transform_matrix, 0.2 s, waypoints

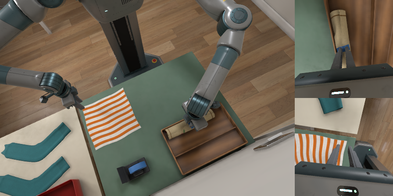R 347 -395 838, 0 0 -100, -100 -1 0, 32. L 687 81 814, 0 0 -100, 100 1 0, 12. Base. Camera 841 -117 1702, -39 6 -92, 41 91 -11
right matrix: 0.009 -1.000 0.003 0.347 -1.000 -0.009 0.004 -0.395 -0.004 -0.003 -1.000 0.838; gripper: 0.032
left matrix: -0.012 1.000 0.001 0.687 1.000 0.012 -0.001 0.081 -0.001 0.001 -1.000 0.814; gripper: 0.012
base: 0.000 0.000 0.000

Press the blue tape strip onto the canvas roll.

left matrix: -0.012 1.000 -0.004 0.689 1.000 0.012 0.000 0.081 0.000 -0.004 -1.000 0.812; gripper: 0.013
